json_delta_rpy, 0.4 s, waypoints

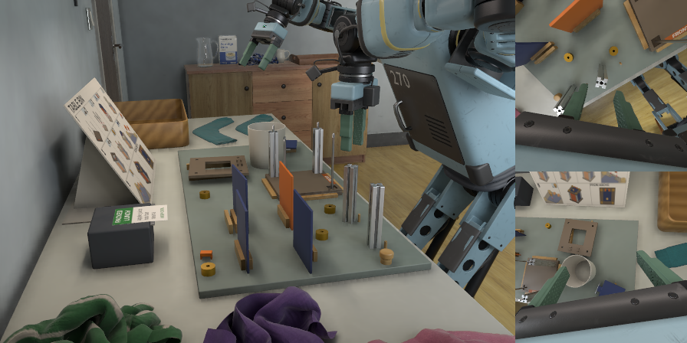R 446 -303 291, 54 17 -83, 30 -96 0, 110. L 347 228 188, 1 0 -100, -73 -68 0, 43. Base. Camera 705 1114 449, -17 -93 -32, -98 19 -2

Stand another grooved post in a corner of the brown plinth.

{"right": {"position": {"x": -0.1, "y": -0.2, "z": -0.1}, "rotation": {"roll": -0.1, "pitch": 0.0, "yaw": 0.0}}, "left": {"position": {"x": -0.3, "y": -0.7, "z": -69.0}, "rotation": {"roll": 0.3, "pitch": 0.5, "yaw": -0.1}}, "base": {"forward": -0.1, "left": -0.1, "turn_left": 0.0}}
